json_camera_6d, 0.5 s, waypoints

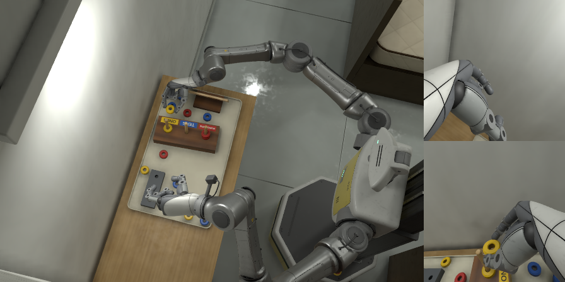R -160 -132 1735, -34 87 37, -90 -41 14, 18, tips 15 28 134, 16 75 135, 7 49 68, -12 47 60. L -137 115 1252, -38 -47 80, 89 -41 18, 27, tips 15 -21 123, 16 -81 124, 7 -47 80, -11 -43 71. Camera 2517, 2 -37 -93
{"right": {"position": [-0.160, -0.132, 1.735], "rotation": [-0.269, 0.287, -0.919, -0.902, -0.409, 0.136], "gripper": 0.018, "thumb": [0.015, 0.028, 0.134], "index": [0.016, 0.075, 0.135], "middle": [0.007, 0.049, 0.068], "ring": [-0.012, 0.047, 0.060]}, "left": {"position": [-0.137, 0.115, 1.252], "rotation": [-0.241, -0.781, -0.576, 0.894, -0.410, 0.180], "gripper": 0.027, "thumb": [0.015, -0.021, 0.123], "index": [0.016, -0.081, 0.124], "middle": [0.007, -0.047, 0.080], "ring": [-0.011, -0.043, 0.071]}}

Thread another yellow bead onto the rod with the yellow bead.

{"right": {"position": [-0.174, -0.106, 1.725], "rotation": [-0.269, 0.287, -0.919, -0.901, -0.411, 0.136], "gripper": 0.003, "thumb": [0.014, 0.039, 0.132], "index": [0.018, 0.065, 0.133], "middle": [0.007, 0.049, 0.068], "ring": [-0.011, 0.046, 0.060]}, "left": {"position": [-0.137, 0.116, 1.252], "rotation": [-0.242, -0.780, -0.577, 0.894, -0.410, 0.180], "gripper": 0.027, "thumb": [0.015, -0.021, 0.123], "index": [0.017, -0.082, 0.123], "middle": [0.007, -0.047, 0.080], "ring": [-0.011, -0.043, 0.071]}}
